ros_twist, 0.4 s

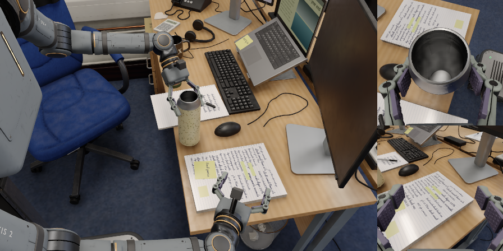R 577 0 167, 54 81 -21, 83 -55 -1, 106. L 463 299 180, 28 -71 -65, -93 -38 0, 75. Camera 372 -408 872, 8 67 -74, 99 -14 -1

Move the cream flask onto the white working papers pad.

right_twist: {linear: {x: 0.000, y: 0.000, z: 0.000}, angular: {x: 0.00, y: 0.00, z: 0.00}}
right_gripper: {position: 0.106}
left_twist: {linear: {x: 0.134, y: -0.153, z: 0.022}, angular: {x: 0.00, y: 0.00, z: 0.00}}
left_gripper: {position: 0.066}
